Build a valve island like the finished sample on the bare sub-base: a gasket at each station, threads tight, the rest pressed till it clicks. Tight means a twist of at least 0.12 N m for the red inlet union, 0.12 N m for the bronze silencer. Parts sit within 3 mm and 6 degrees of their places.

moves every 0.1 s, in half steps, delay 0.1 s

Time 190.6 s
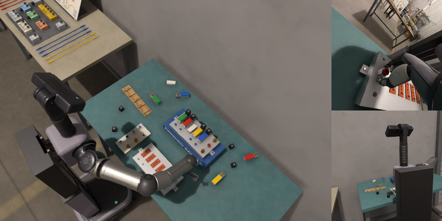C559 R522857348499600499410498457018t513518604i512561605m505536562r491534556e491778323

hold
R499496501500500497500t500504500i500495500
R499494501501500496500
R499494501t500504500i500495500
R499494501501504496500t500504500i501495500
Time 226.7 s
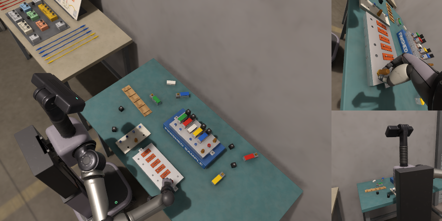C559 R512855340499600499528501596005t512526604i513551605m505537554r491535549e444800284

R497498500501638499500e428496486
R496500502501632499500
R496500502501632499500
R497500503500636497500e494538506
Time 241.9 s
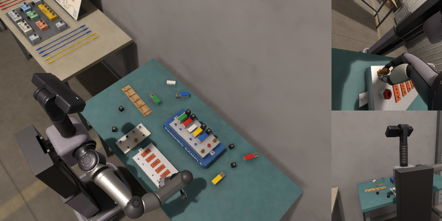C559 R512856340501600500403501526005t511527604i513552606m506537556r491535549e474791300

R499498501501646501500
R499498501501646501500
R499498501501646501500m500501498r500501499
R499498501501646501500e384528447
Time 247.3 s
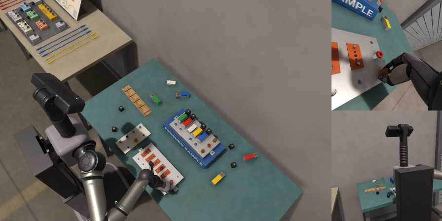C559 R512857340500600501595500470005t512527604i513551605m506537560r491534554e445804286

R500502500497592500500m500500497r500500498
R500502500499594501500t508533483r500500498
R499502499499596501500t511533483i506471484m500500497r500500498
R496502499497596500500
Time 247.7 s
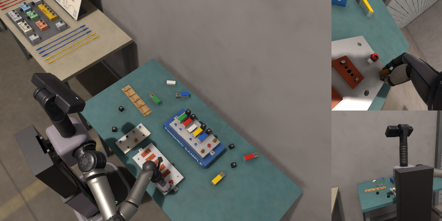C559 R513857341500600501573501432004t506528604i513550605m506537556r491534552e459801290

R496500499497596500500t514533483m500500498r500500498
R496500499497590500500
R494500500499568501500t516533483m500501498r500501498
R494500500499542501500
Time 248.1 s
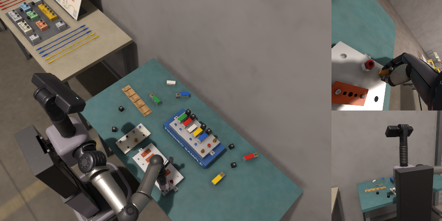C559 R513857340500600501533500406002t504528603i515550605m506537554r491534549e472792298

Rt519533483r500501498
hold
Rt520533483r500501499
Rt521533482i504472484
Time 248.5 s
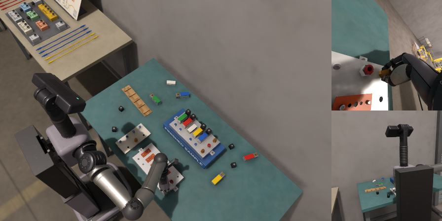C559 R513857340501600500516500401003t503529603i515550605m506538553r491535547e476789301

hold
Rt522534482
hold
hold
R497498500500500500500t522534481
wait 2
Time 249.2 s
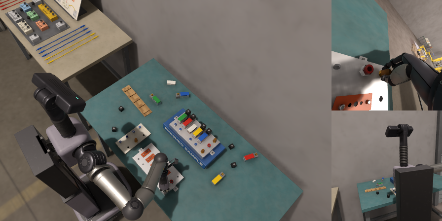C559 R513857340501600500516500401003t505528603i515550605m506538553r491536547e476789301

hold
R499498501500500500500
hold
Rt498527485i505471483
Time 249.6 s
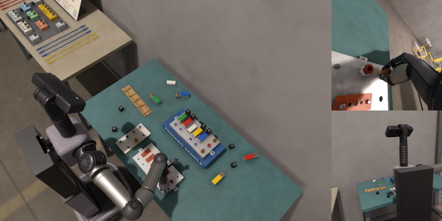C559 R514857340501600500516500401000t520535602i515549605m506538553r491536547e476789301

Rt492503500i505476485
Rt491498504i505478486
Rt493497504i504478486
Ri504478485
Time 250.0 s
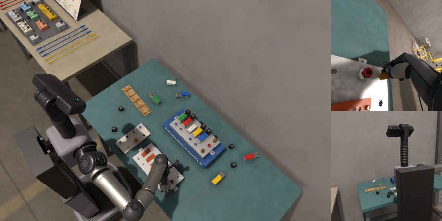C559 R514857339501600499516499401000t524558590i514543603m506538553r491536547e476789301

Rt493496504
R492496512t493494505i502481487m500500501
Rt492481511i499494495m500500502r500499503
Rt490466514i496511500m500499505r500499504
Rt491463514i495517501m500499508r500497506
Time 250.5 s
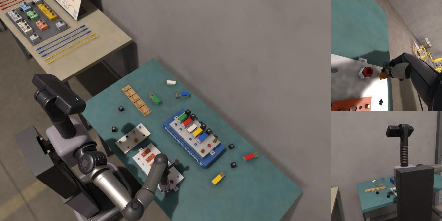C559 R514857339501600500516499401000t524554594i514545603m506538554r491535548e476789301

Rt493467509i496517502r500498506
Rt497478503i497513501r500499504
Rt497491500i498504500r500500503
Rt498499500i499499500m500500501
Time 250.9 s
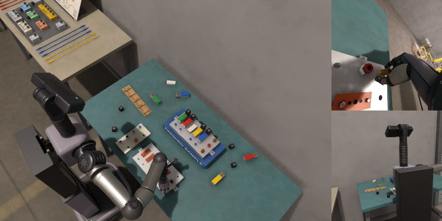C559 R513857340501600500516500401022t516516606i511564605m506537561r491533555e476789301

Rt498503499i500496500m499500502
Rt499503500
hold
Rt499502500
Rm500501502
R499492501500502500500
R496478502501504501500
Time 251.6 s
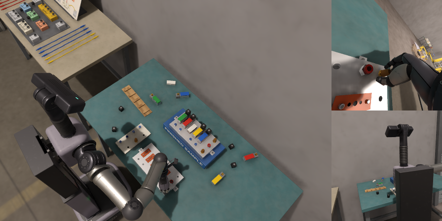C559 R513857340501600500516500401017t513519605i512561605m505536562r491533556e476789301

R497454506501498501500
R500426517501490501500
R508418535500472500500m500500499
R515430559500452500500
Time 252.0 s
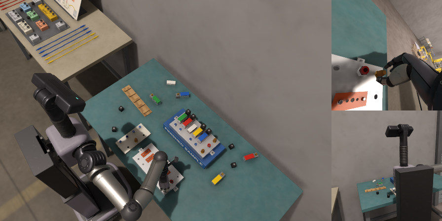C559 R513850341500600501518501402017t513519605i512561605m505537563r491533556e475790300

R519454576497436500500
R520472589499426499500i500499500
R516484590500422500500
R513492590500420500500
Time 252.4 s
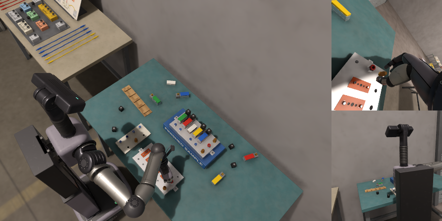C559 R516842354500600500552500415017t513519605i512561605m505537562r491533556e479784304

R509496586500418500500
R506498583500418500500
R502498582500420500500
R498498578501420499500
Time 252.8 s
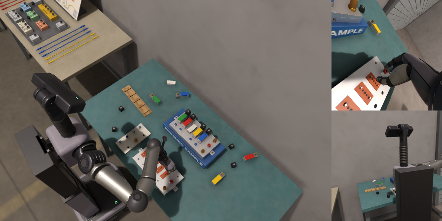C559 R518842366500600500583500444017t513519605i512561605m505537562r491533556e482780308

R493498577501420499500
R488498574501420499500
R485498571500420500500
R480500570500420500500
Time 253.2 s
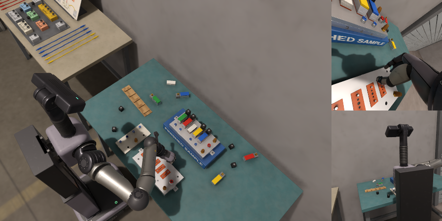C559 R517842378500600500598500482017t513519605i512561605m505537562r491533556e482779309

R476500566500420500500
R473498563503420500500
R467498560503420500500
R465498557503420500500
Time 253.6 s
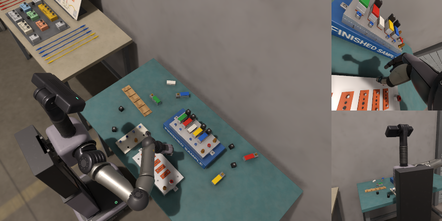C559 R514842386500600500598500519017t513519605i512561605m505537562r491533556e482779309

R460498556500420500500
R457498553500420500500e497508494
R453500552500420500500
R447500549500420500500
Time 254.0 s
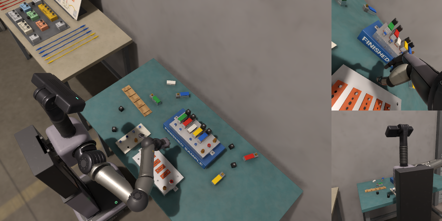C559 R507842395500600499579501561017t513519605i512561605m505537562r491533556e481780308

R444498547501420499500
R439498544503420500500
R436498541503418500500
R433498538501420501500
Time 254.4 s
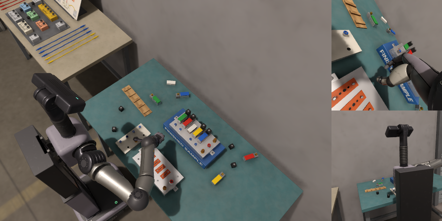C559 R500842401500600500552500586017t513519605i512561605m505537562r491533556e482779309

R429500534500420500500
R424500533500420500500
R419502530500420500500e519478535
R414504529500420500500e522484541
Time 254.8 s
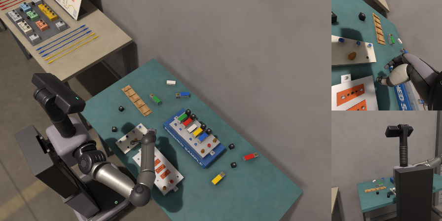C559 R488842407500600499507501600017t513519605i512561605m505537562r491533556e485775314

R411510526501420501500
R411518523501422501500
R421528519501432501500
R437536514501448501500
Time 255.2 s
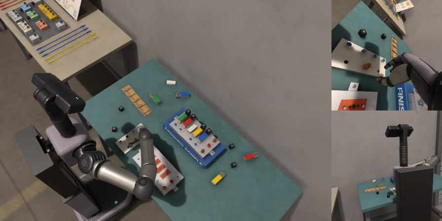C559 R477844410500600499471501596017t513519605i512561605m505537562r491533556e488773319

R458534509500466500500
R476524505
hold
hold
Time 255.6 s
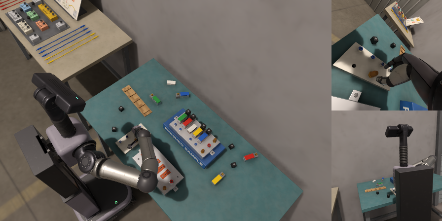C559 R470849412500600500454500589017t513519605i512561605m505537562r491533556e491774326

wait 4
R497500500
hold
hold
hold
R496512502
R496526502503498500500
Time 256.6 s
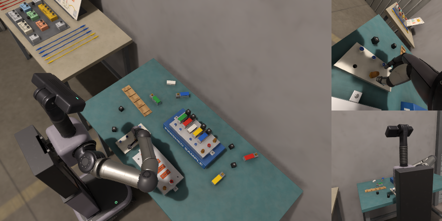C559 R470849412500600500453500589017t513519605i512561605m505537562r491533556e491774326

R496542502
R499550501
R499548501
R499540501
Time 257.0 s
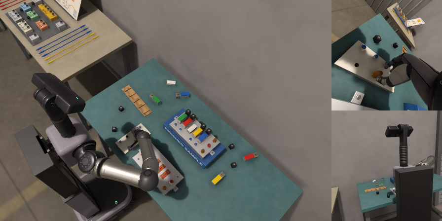C559 R470855412500600501453499588017t513519605i512561605m505537562r491533556e492776329

R499524501
R497514500
hold
hold
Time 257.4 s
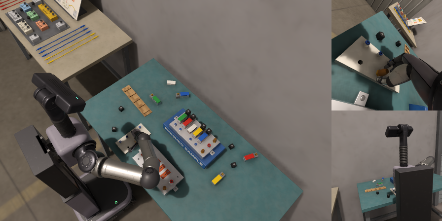C559 R470859412500600501453499588017t513519605i512561605m505537562r491533556e493777330

hold
hold
Rt500506499i500498500
hold
hold
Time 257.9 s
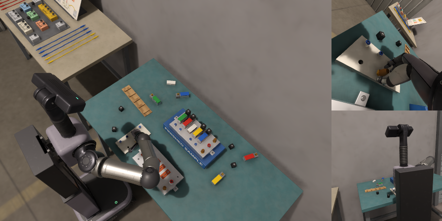C559 R470859412500600501453499588014t513522605i512560605m505537562r491533556e493777330

Rt500504500i500498500
hold
hold
Rt499498500i499498500
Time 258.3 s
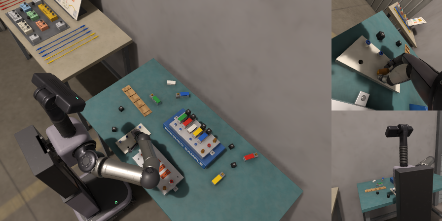C559 R470859412500600501453499588009t513526605i512559605m505537562r491533556e493777330

hold
Ri500498500
Rt500505499i500499499r500501499
Rt501510498i500495499m500500498r500500498
Rt500505500i499498500m500500501r500501500
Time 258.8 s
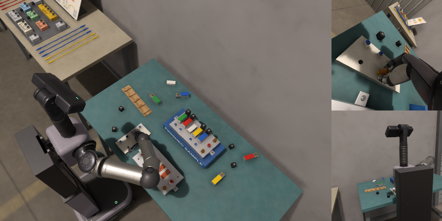C559 R470859412500600501453499588010t512524604i512557605m505537562r491533556e493777330

Rt500498500m500500501r500500501
Rt501500500i499501500r500500501
Rt501505498i501497499m500500499r500500499
Rt501511497i501493498m500500497r500500497
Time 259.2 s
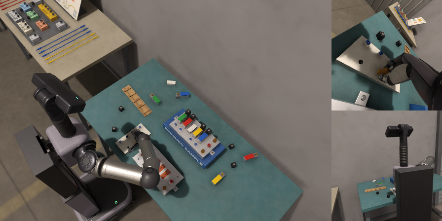C559 R470859412500600501453499588008t512526604i512556605m505536562r491534556e493777330

R499494501i502492498
R499484501i501492498m500500497r500500498
R503468497499496499500m500500497r500500498
R514446488499490499500r500500498
